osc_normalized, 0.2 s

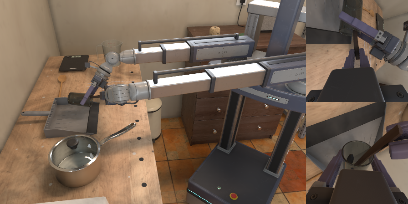R 694 -604 82, 69 -14 -71, 66 52 54, 60. L 653 -524 127, -28 -81 -52, -39 -40 83, 11. Camera 1253 237 757, -64 -50 -58, -62 79 0

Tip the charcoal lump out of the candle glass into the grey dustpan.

[0.000, 0.000, 0.004, 0.000, 0.000, 0.000, -0.32, 0.024, -0.025, 0.018, 0.041, 0.156, 0.016, 1.00]
